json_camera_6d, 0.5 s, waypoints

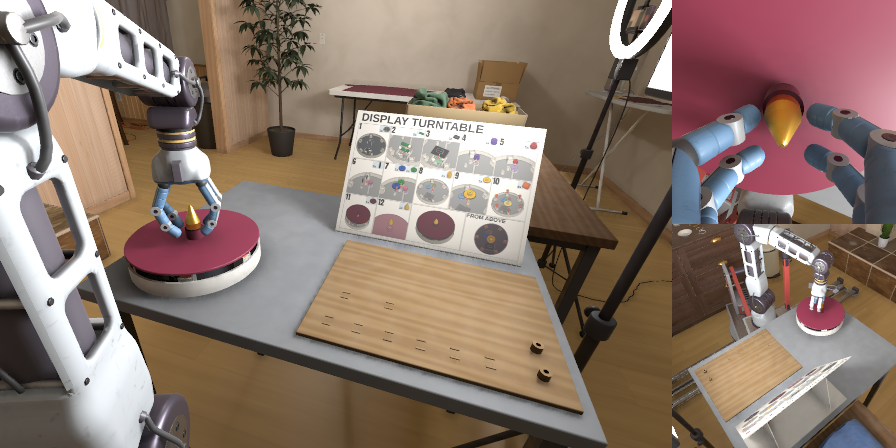R -275 1 637, -4 89 45, 97 -8 25, 34, tips 18 -25 147, 18 25 146, -18 24 146, -18 -24 146. Base. Camera 1168, 5 -88 -48
{"arm": {"position": [-0.275, 0.001, 0.637], "rotation": [-0.256, -0.442, 0.860, 0.966, -0.080, 0.247], "gripper": 0.034, "thumb": [0.018, -0.025, 0.147], "index": [0.018, 0.025, 0.146], "middle": [-0.018, 0.024, 0.146], "ring": [-0.018, -0.024, 0.146]}, "base": [0.000, 0.000, 0.000]}

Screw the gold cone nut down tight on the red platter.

{"arm": {"position": [-0.262, -0.005, 0.650], "rotation": [-0.979, -0.105, 0.175, 0.204, -0.461, 0.864], "gripper": 0.034, "thumb": [0.018, -0.025, 0.147], "index": [0.018, 0.025, 0.146], "middle": [-0.018, 0.024, 0.146], "ring": [-0.018, -0.025, 0.147]}, "base": [0.000, 0.000, 0.000]}
